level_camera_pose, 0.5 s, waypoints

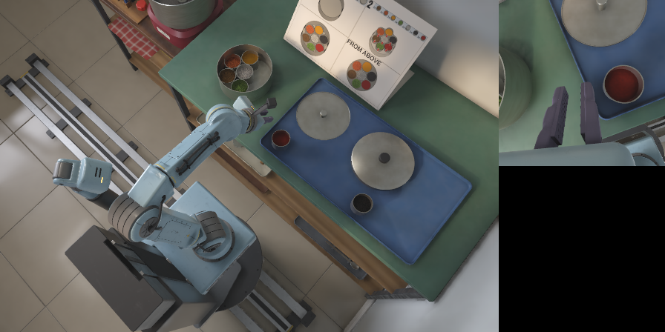R -8 1064 523, 60 69 39, 55 -1 -83, 17. Base. Camera 1166, -6 94 33, 100 6 0
R498766381560569539555499417017 B500500500

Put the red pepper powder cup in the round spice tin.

R501769373564566539553499415017
